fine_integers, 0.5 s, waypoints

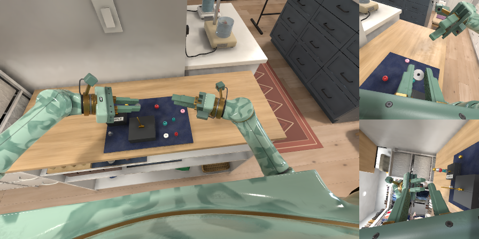R 419 -41 217, 39 92 -4, 33 -18 -93, 35. L 430 101 199, 18 -89 -42, -98 -19 -3, 20. Base. Camera 101 -9 620, 51 -7 -86, -13 -99 0
41888,-4092,21744,-16415,127,-5998,3486,43010,10096,19898,16831,-14199,10984,1965,0,0,0

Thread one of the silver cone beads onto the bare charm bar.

42718,-3350,19097,-18089,-11474,-9203,3486,43428,11911,17853,17696,-15562,9178,1723,-14,20,0
